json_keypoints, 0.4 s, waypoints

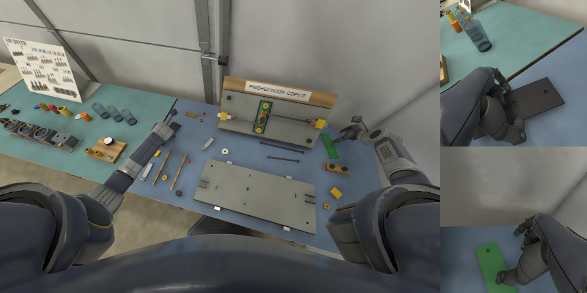R 533 -617 45, 24 24 -94, 71 -71 0, 48, tips 15 3 124, 15 90 125, 6 44 74, -10 40 66, -21 39 59. L 575 287 13, 30 -17 -94, -49 -87 0, 34, tips 15 -13 111, 15 -80 111, 6 -44 68, -10 -41 61, -22 -40 56. Base. Head 0 60. Camera 101 -1 692, 50 0 -87, 0 -100 0
{"right": {"points": [504.2, -645.2, 157.6, 508.9, -592.5, 44.6, 557.4, -640.8, 44.8], "thumb": [15.3, 3.4, 124.5], "index": [15.0, 90.0, 125.2], "middle": [6.1, 43.6, 74.0], "ring": [-10.0, 40.3, 66.3], "little": [-21.4, 39.0, 59.1]}, "left": {"points": [539.7, 307.1, 125.9, 562.0, 263.9, 13.0, 588.2, 310.6, 13.0], "thumb": [15.4, -13.1, 111.1], "index": [15.2, -79.6, 110.8], "middle": [6.0, -43.7, 68.4], "ring": [-9.9, -41.0, 61.3], "little": [-21.6, -40.4, 55.6]}, "base": [0.0, 0.0, 0.000], "head": [0.001, 1.049]}

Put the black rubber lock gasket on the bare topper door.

{"right": {"points": [503.6, -645.6, 157.7, 508.3, -592.9, 44.7, 556.9, -641.3, 45.0], "thumb": [15.2, 3.0, 124.4], "middle": [6.1, 43.6, 73.9], "ring": [-10.1, 40.4, 66.7], "little": [-21.0, 39.0, 59.1]}, "left": {"points": [535.7, 300.2, 182.0, 559.7, 264.4, 68.4, 580.2, 297.2, 68.9], "thumb": [15.3, -21.2, 110.0], "index": [16.2, -73.1, 108.7], "middle": [6.0, -44.2, 66.0], "ring": [-9.9, -42.0, 58.9], "little": [-21.6, -40.4, 53.2]}, "head": [0.002, 1.047]}
